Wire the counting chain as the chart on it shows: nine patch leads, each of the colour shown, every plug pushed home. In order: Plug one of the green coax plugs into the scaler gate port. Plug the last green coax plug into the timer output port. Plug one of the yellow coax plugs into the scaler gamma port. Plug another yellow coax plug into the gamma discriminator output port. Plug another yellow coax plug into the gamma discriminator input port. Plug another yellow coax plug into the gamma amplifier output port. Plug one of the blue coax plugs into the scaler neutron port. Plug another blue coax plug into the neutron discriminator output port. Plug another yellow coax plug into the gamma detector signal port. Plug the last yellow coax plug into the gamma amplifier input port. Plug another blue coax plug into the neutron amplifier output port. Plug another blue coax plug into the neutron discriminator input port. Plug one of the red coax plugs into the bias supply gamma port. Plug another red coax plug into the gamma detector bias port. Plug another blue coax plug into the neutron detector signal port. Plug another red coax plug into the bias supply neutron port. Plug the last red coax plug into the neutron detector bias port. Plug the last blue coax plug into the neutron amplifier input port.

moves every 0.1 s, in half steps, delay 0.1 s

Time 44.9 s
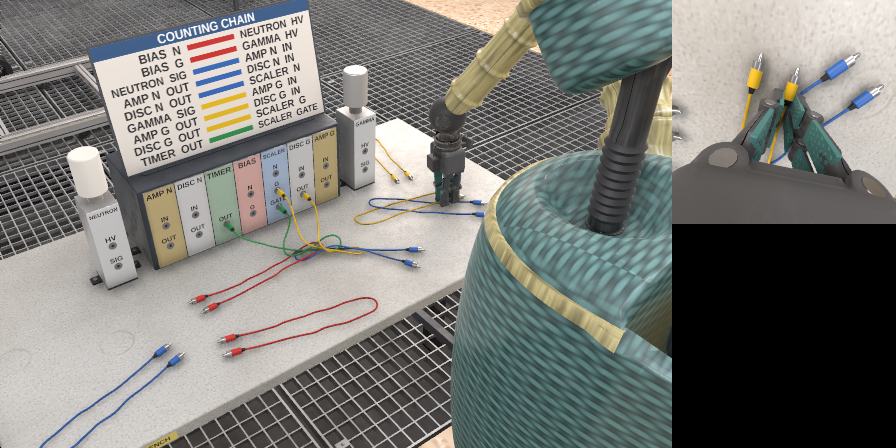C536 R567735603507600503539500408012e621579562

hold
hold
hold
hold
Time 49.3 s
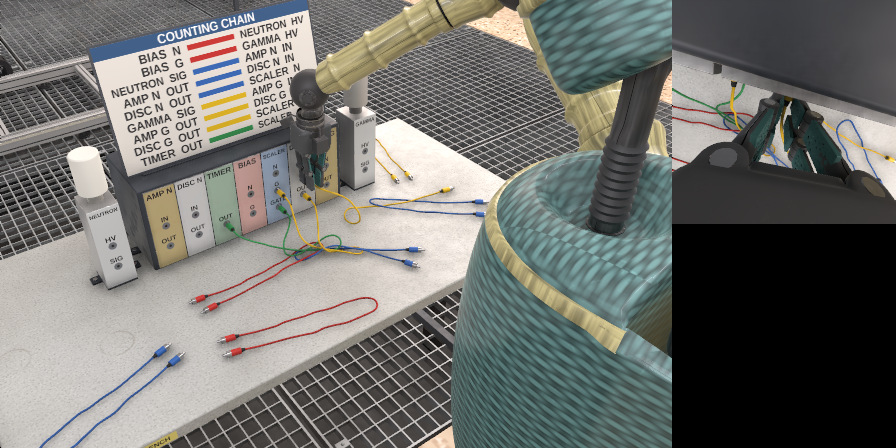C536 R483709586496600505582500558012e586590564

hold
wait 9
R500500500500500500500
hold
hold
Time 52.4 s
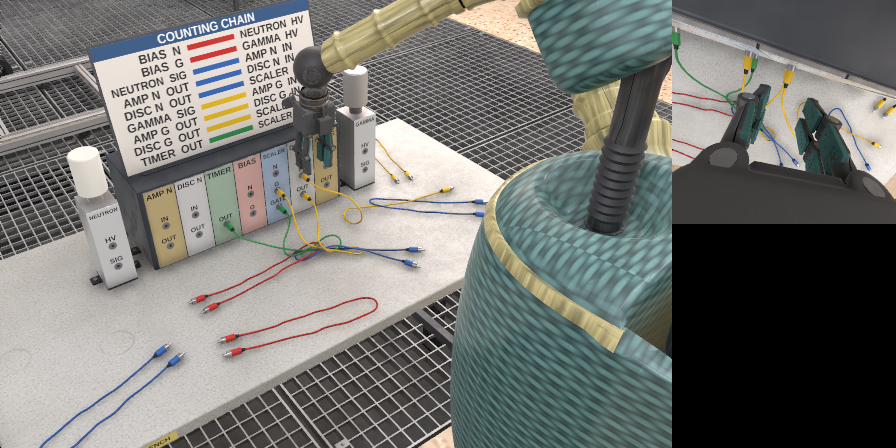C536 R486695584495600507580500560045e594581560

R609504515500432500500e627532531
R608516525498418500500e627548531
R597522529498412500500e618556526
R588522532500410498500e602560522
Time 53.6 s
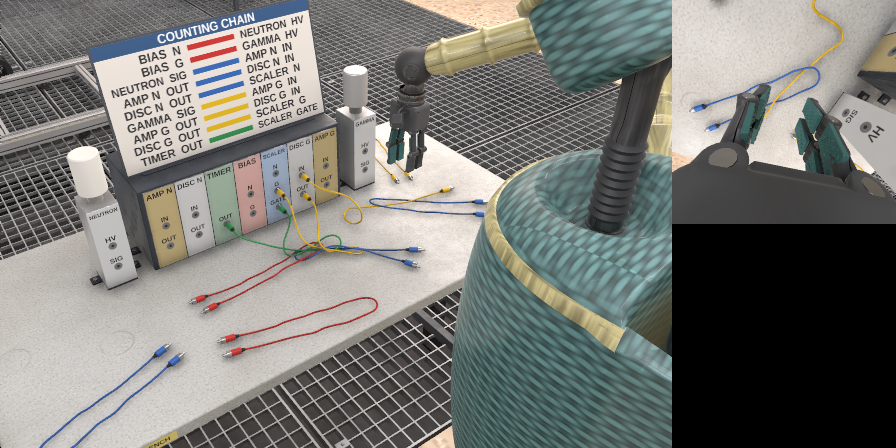C536 R541707603494600494423499564045e651609570

R514540575502416500500e474528515
R489540583502416500500e445528521
R469536583502424500500e426526522
R454532574502436500500e416526521
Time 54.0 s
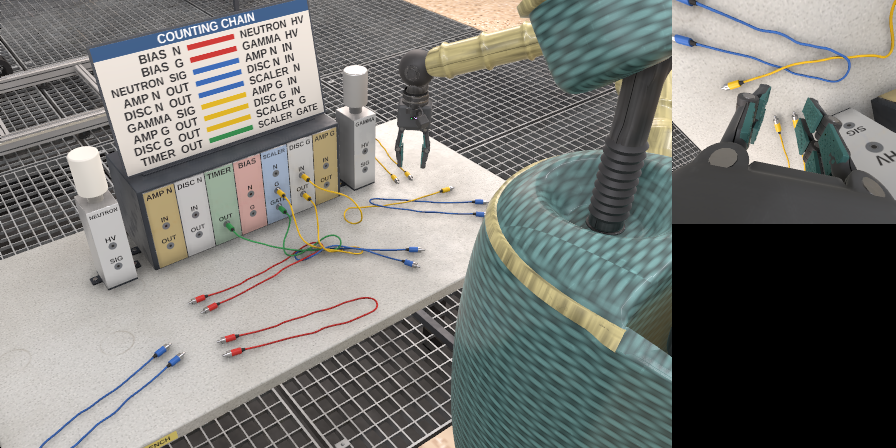C536 R545716619499600492400499505045e646616573

R452522560502452500500e423522516
R457516547504470501500e436518512
R467510532504486501500
R479504517
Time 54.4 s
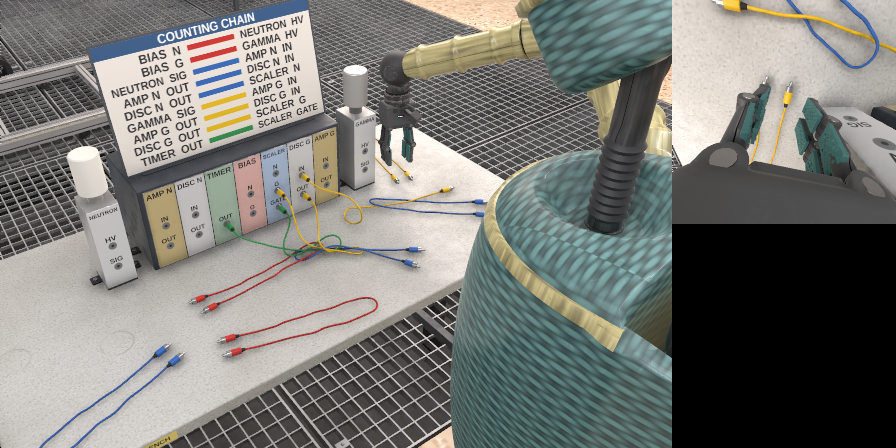C536 R536722634502600492405499468045e630621577

R489500507
hold
hold
hold
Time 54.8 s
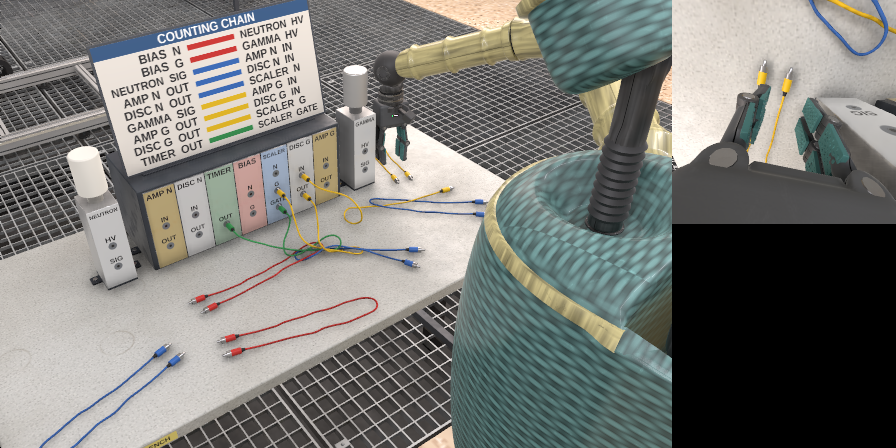C536 R534723637502600493406500466045e626622578

R498498498500498500500
hold
R500498500500500500500
hold
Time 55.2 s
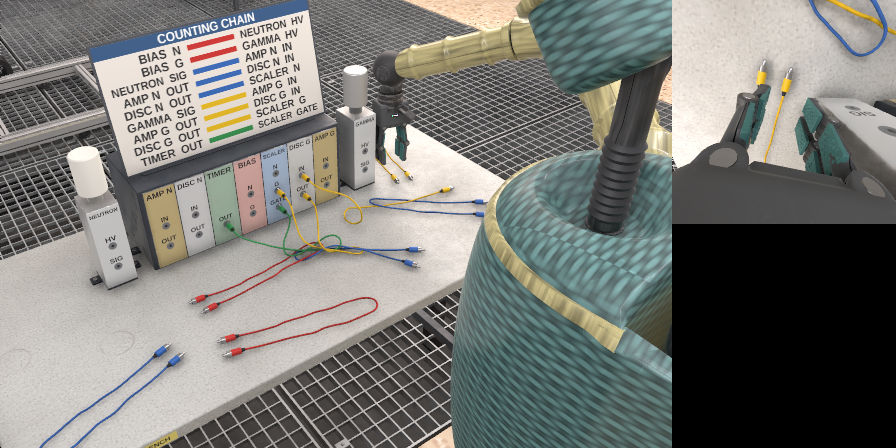C536 R533723636502600493406500465045e626622578

hold
R503488494
R510476489500506500500
R519476482500530500500
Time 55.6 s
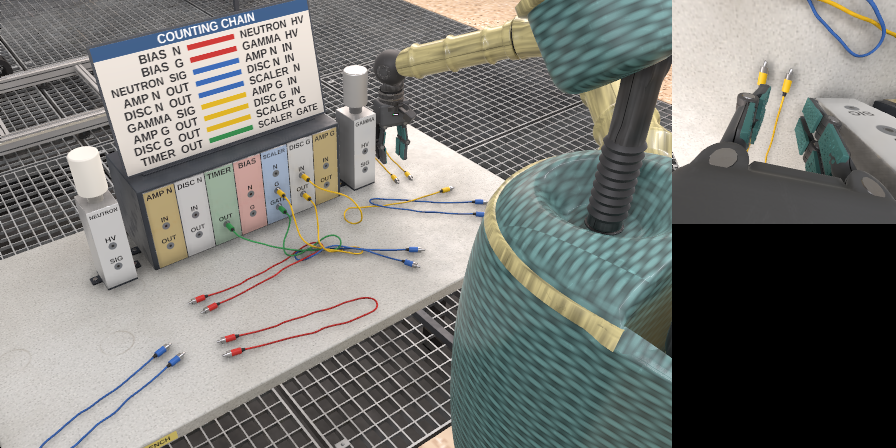C536 R534721636502600493406500466045e626622578

R523482479500558500500e539486493
R523490479500580500500e539486493
R521496483498590500500e533484492
R518496484498594500500e529482492
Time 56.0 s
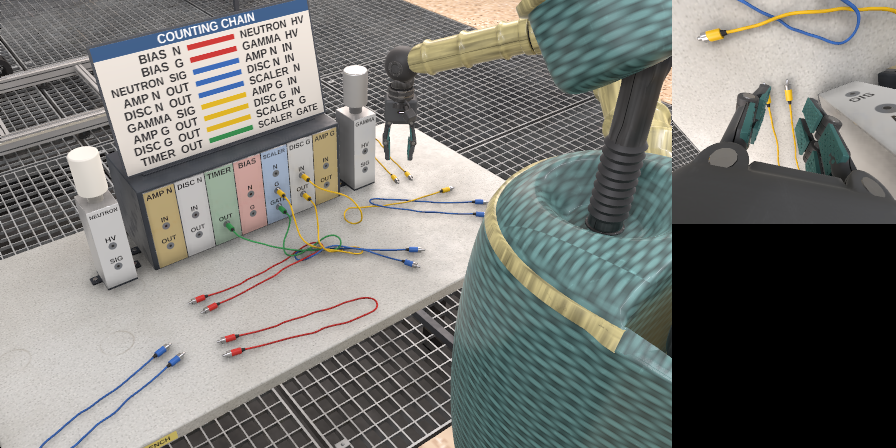C536 R539718632498600493401499514045e634618576

R516496486500596498500e527484492
R516498484498596498500e525484491
R514498486498596500500e523482491
R514498488500596500500e519478491
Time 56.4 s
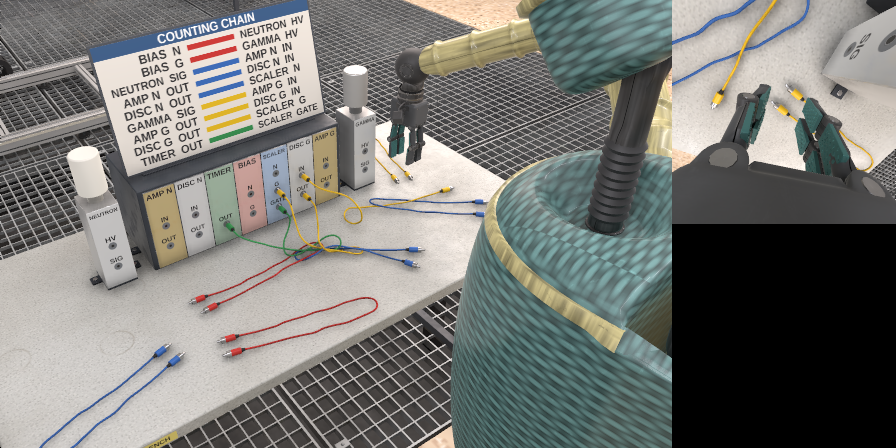C536 R543718629494600495435500576045e640614574

R514500486500596500500e515476490
R514498488500596500500e512472489
R514498488498596500500e507474491
R514500488498596500500e503472490
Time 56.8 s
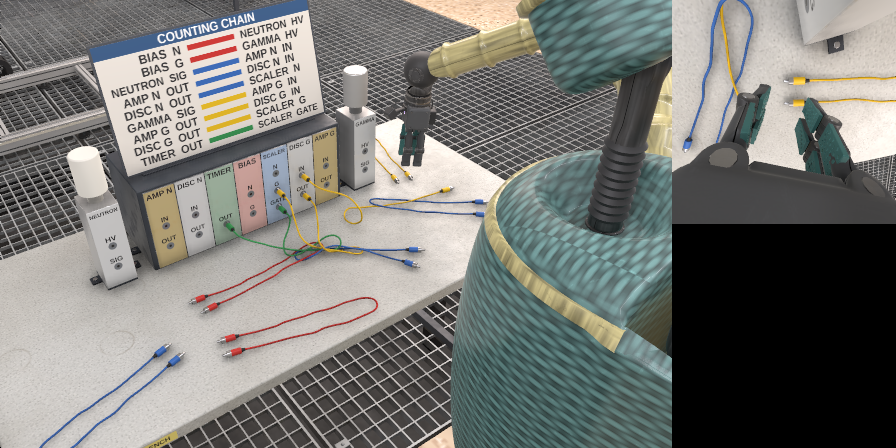C536 R546718626492600501503499600045e644609572

R514500488500596498500e495466489
R512498487500596498500e491464489
R512498487498596500500e487466490
R514500488498596500500e483464490
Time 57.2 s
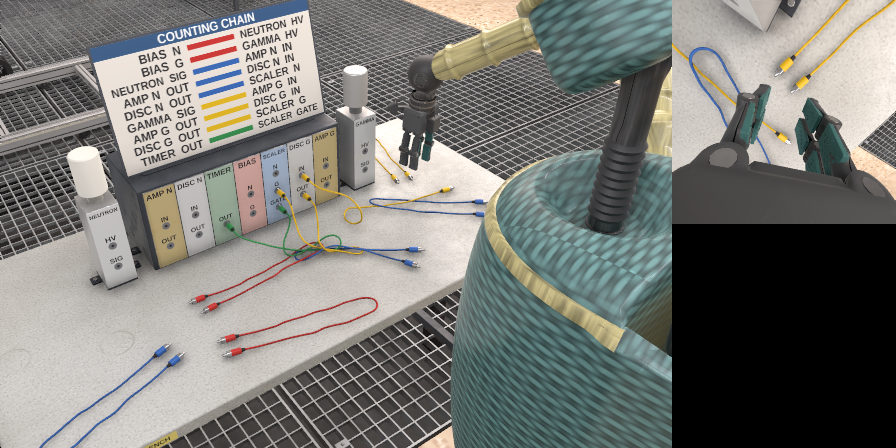C536 R549718623494600506569500572045e644602569

R514502488500596500500e477462489
R514502486500596498500e473462488
R516500486500596498500e471462488
R516500486500596500500e470460486
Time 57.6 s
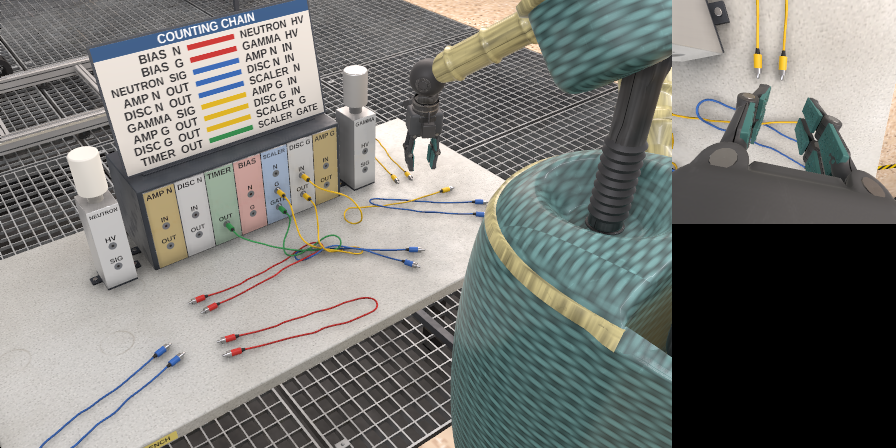C536 R552719621499600508600501507045e639594567

R516502486498594500500e468462486
R516502484498594500500e465466487
R516502484500590500500e468466486
R518504484500582498500e471472488
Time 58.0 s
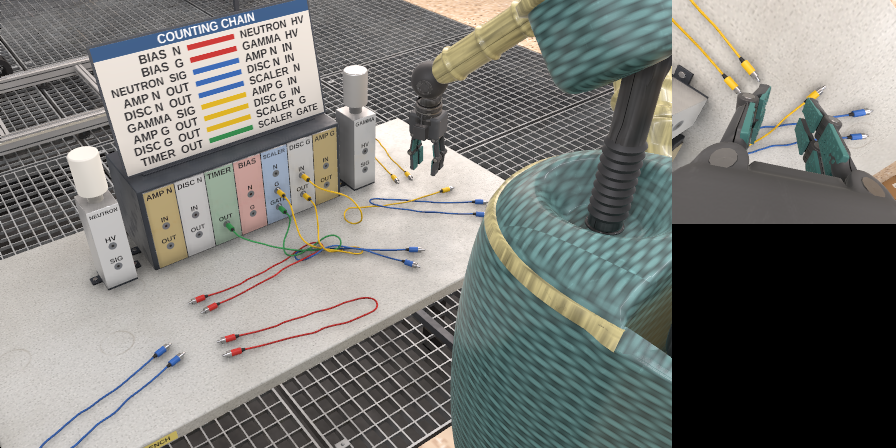C536 R556719618504600506579501439045e633586564

R518504484498568498500
R519506482500548500500
R519510482500530500500
R514510488500514500500
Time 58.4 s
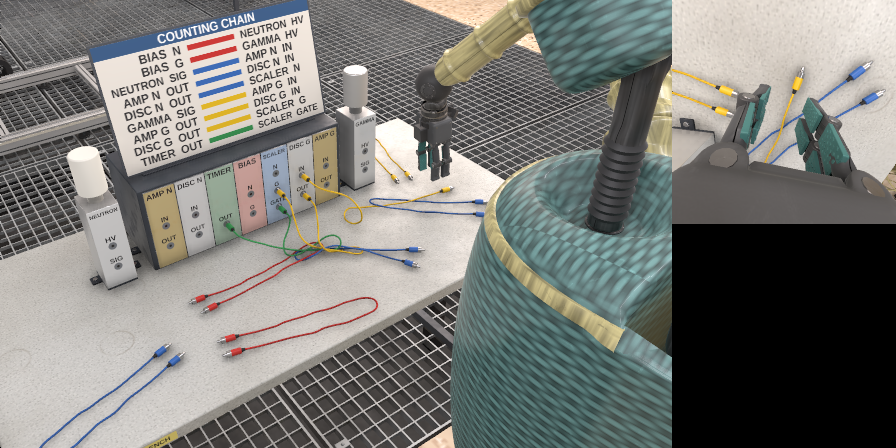C536 R560721614506600504544501410045e627580562

R505510495
R502506498
R500502498
hold
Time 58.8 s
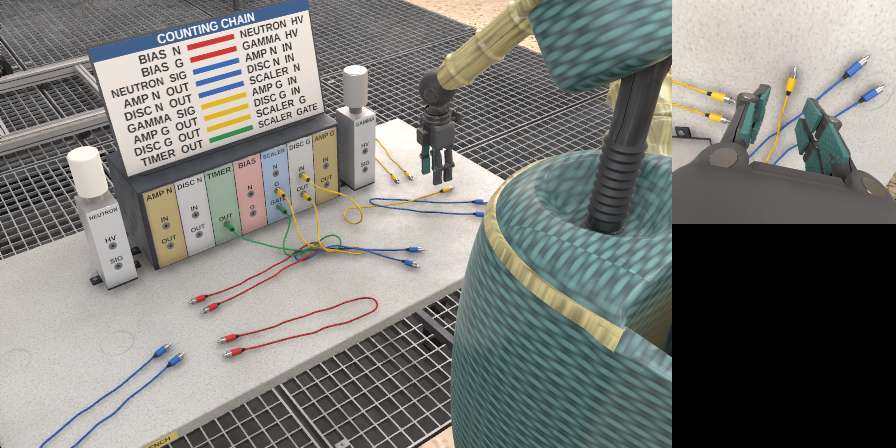C536 R561723613506600503541501409045e627580561

hold
hold
R503520496500498500478e499514508
R505542493500496500500e492524513
R503552494e484526516
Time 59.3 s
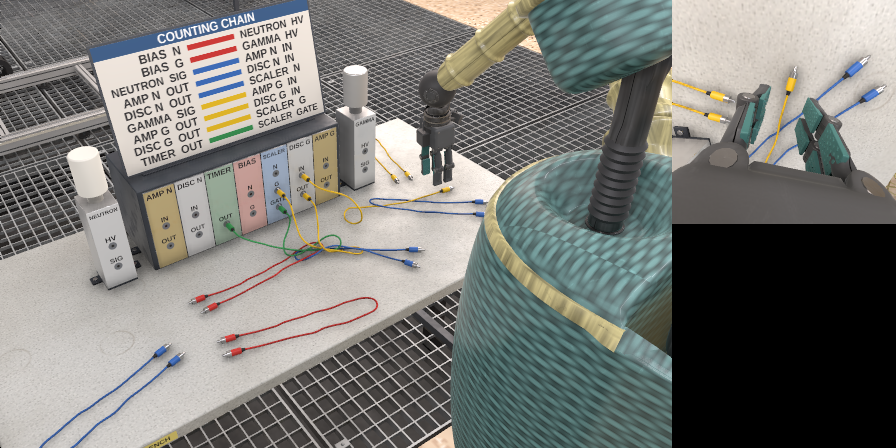C536 R561724613506600504542501409044e627581562

R500548498e482526516
R500534498
R500520498
hold
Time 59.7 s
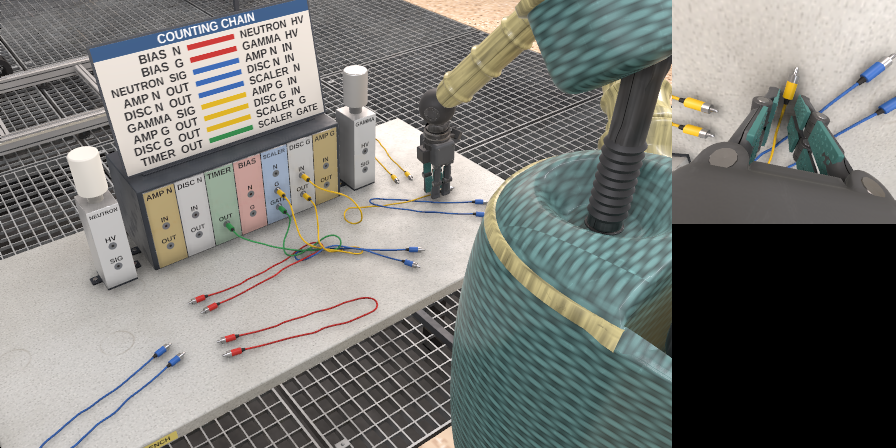C536 R562735612506600503543500410023e623586565

R500502498500500500490
R500502500500500500484
hold
hold
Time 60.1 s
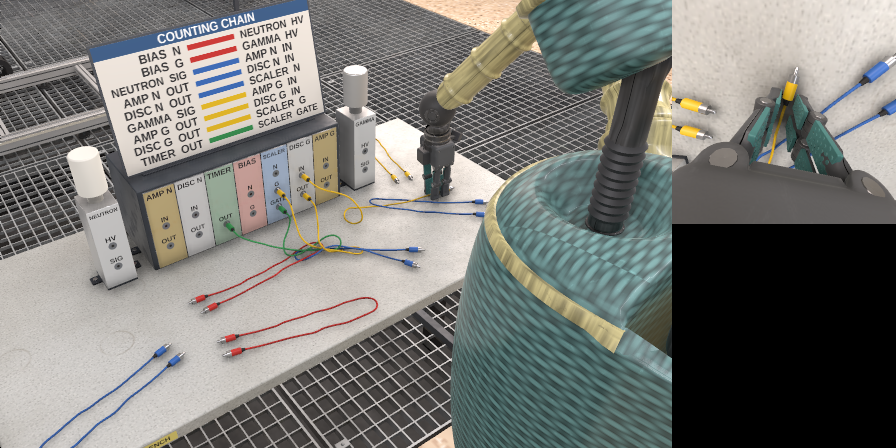C536 R562735612506600503543500410012e623586565

hold
hold
hold
hold
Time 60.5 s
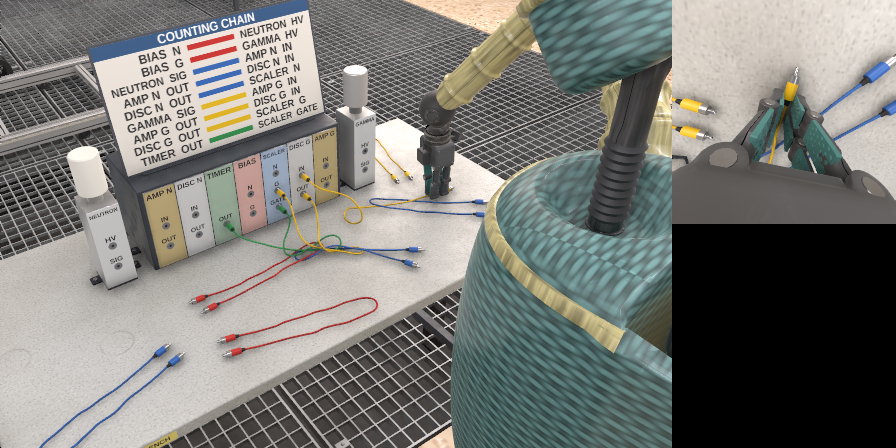C536 R562735612506600503543501410012e623586565

R498486498
R495468495500496500500
R478440483500476498500e516472484
R456422466500456498500e519466480
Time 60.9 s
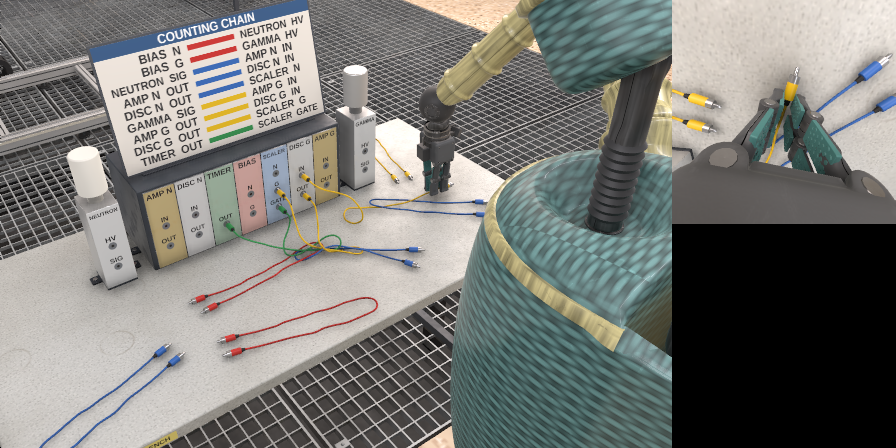C536 R561731611506600504546501411012e624584564

R432428450500434500500e506472483
R417448442500418500500e491486493
R411468442500412500500e482500502
R410478446498410500500e479510507
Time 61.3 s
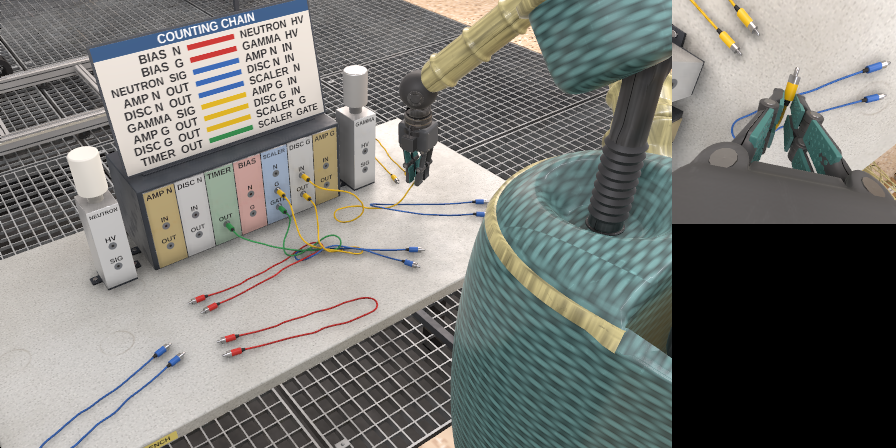C536 R545717601503600507585501447012e625578561

R410486446498410500500e472518510
R408492447500410502500e466522514
R406502451500414502500e457526516
R407510459500424502500e449532517
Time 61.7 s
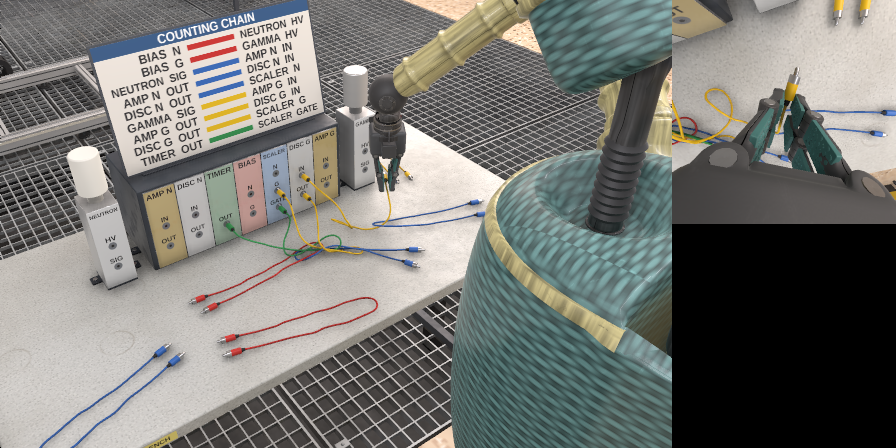C536 R525714590499600507599500513012e618581563

R414522476500438502500e445538517
R426532492498452502500e447542517
R446532509500470502500e458538514
R465526519500486502500e470530510
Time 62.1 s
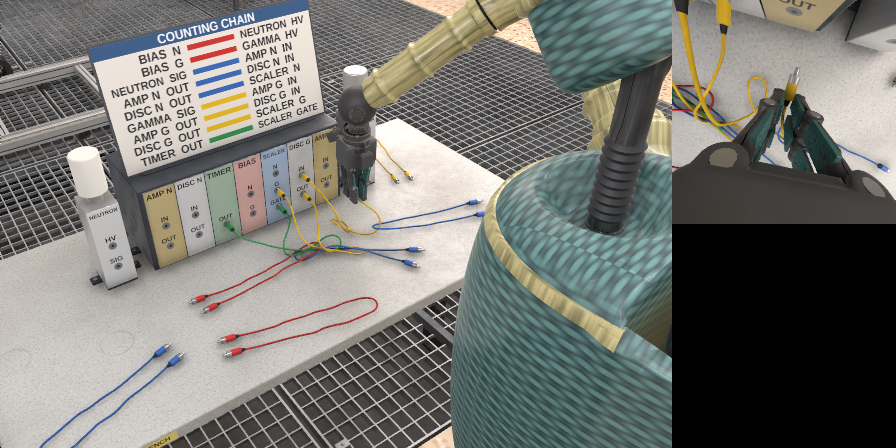C536 R507720586496600506584500554012e606589567

R482516516500494502500e485520506
R491508509e494510503
Re498504502
hold
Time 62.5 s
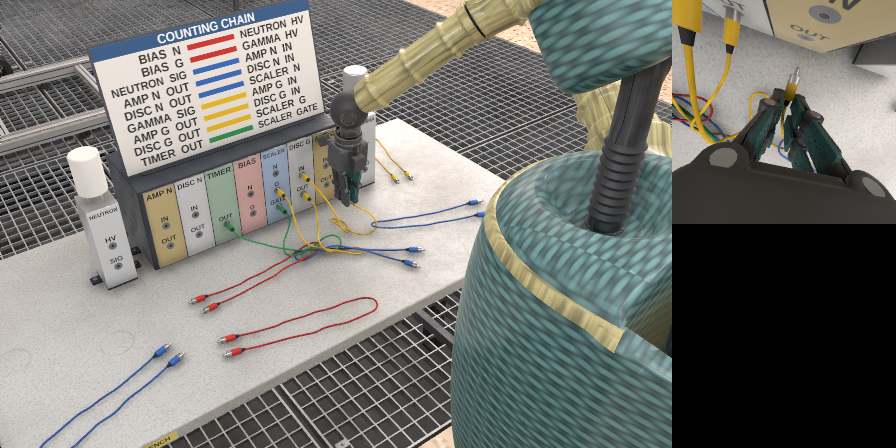C536 R503723589495600505581501558012e601594568

hold
hold
R500500500
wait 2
R486500512
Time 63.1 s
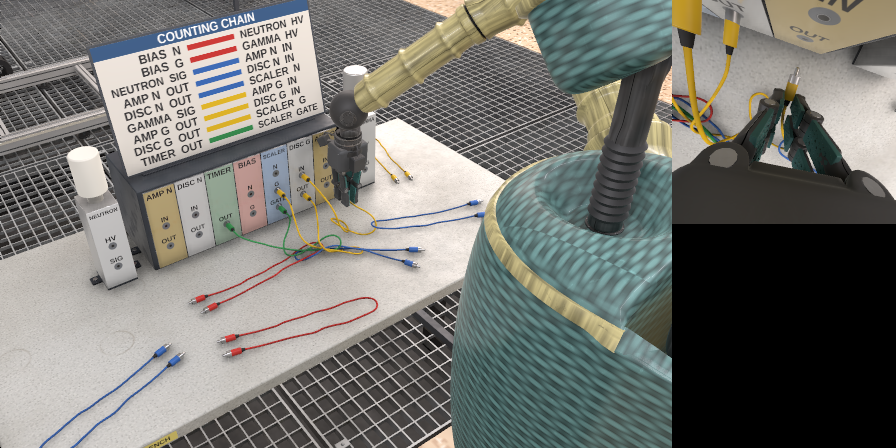C536 R503723589495600505582501558012e601594568

R474500525
R477500523
R486498516
R492498511
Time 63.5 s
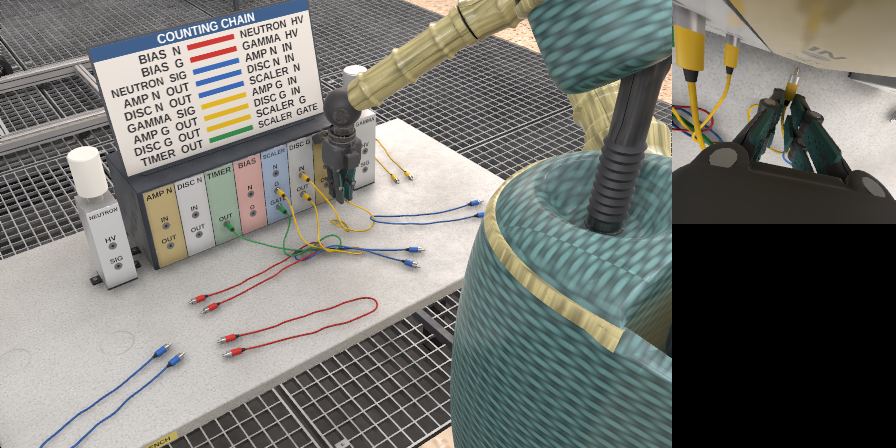C536 R500723593496600505582500558012e598596569

R493498507
R491498509
R490498513e496508503
R488498513e497508504
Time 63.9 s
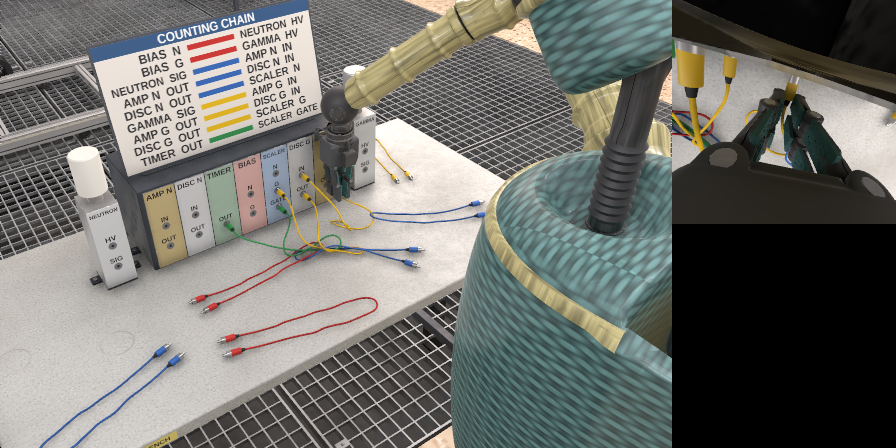C536 R499723595496600505582500558012e597597569

R488498515e496506501
hold
R493498507
R496498503
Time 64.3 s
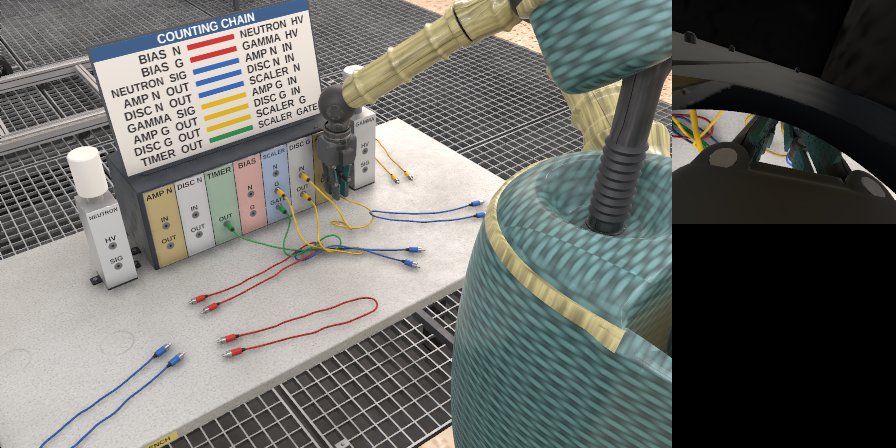C536 R498723596497600504582500558012e596598569

R498498502
R498498500
hold
hold
R500500500500500500500
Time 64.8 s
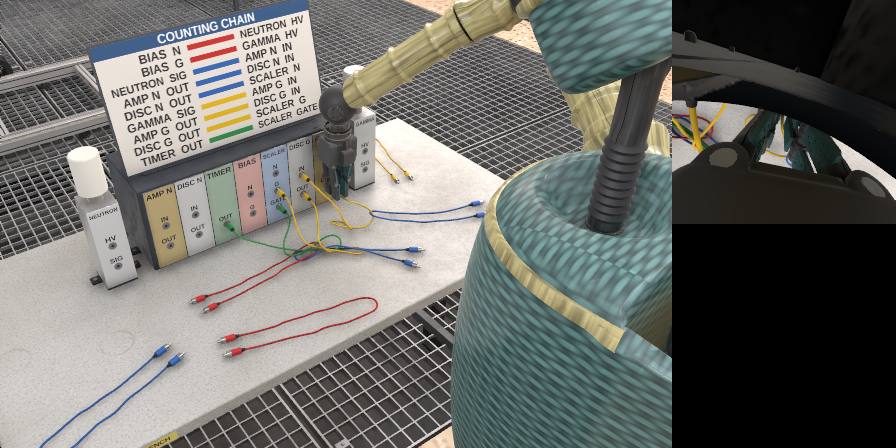C536 R498723596496600505582500558012e596598569

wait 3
R498500500500500500510
R498500498500500500509
hold
R500498500
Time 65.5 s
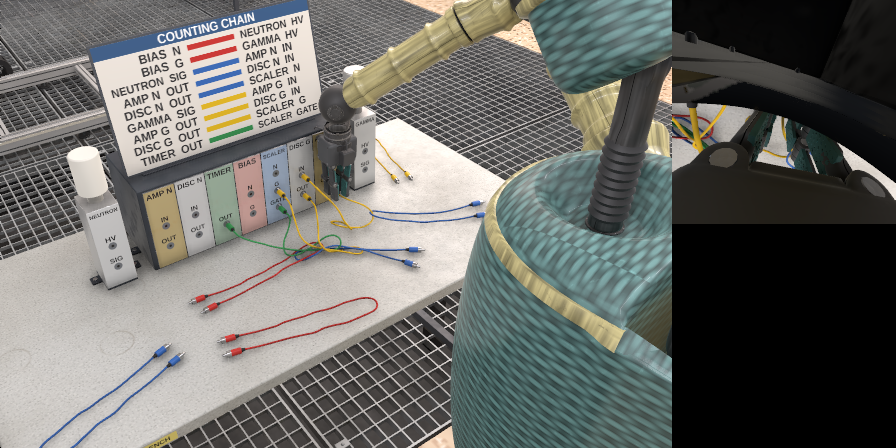C536 R498723596496600505582500558022e596598569

R500496500500500500506
R500492500
R500488500502500500500
R500482498
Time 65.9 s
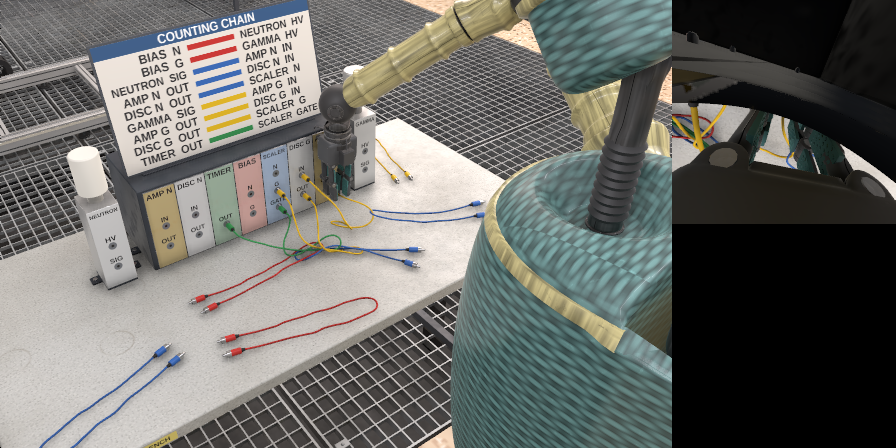C536 R498722596496600505582500558027e597597569

R501476496500500500518
R501470496
R503466496
R503460496e517484496
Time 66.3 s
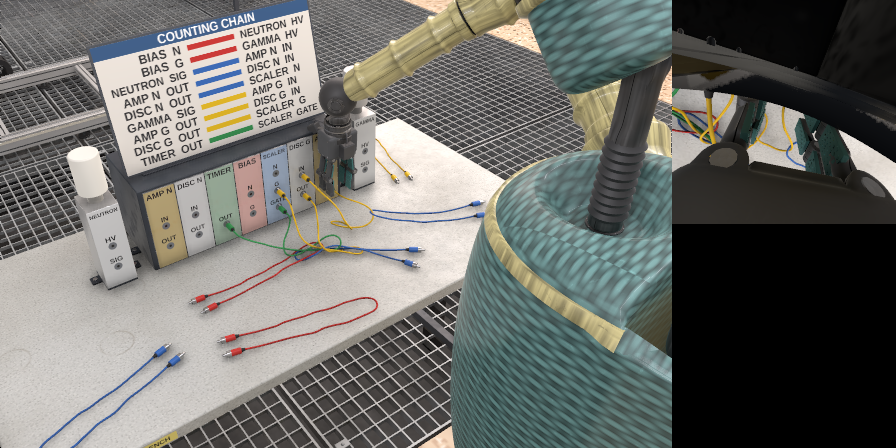C536 R498717596496600506582500558045e598594568

R505462495e519486496
R511468491e521484495
R530480488500508500500e531480494
R571494485500528500500e554472491
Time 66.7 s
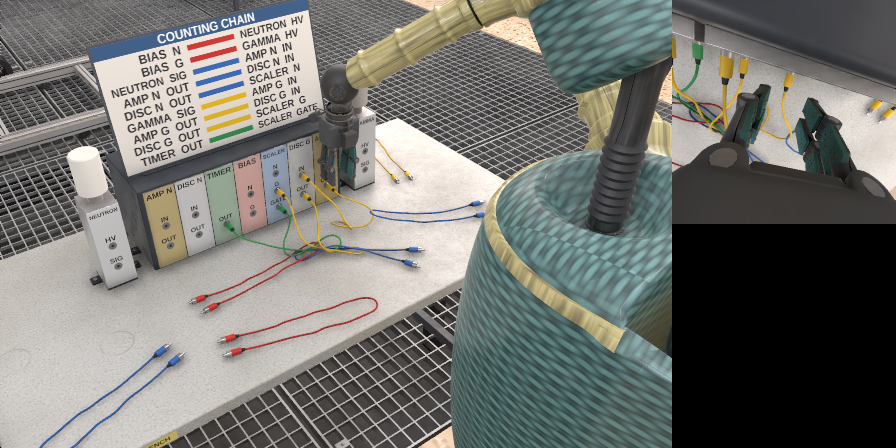C536 R499710595496600506582500558045e602590567

R604506490500552500500e570464487
R620512496500572500500e571464485
R619514502500586498500e563464482
R612516505500592498500e553466479
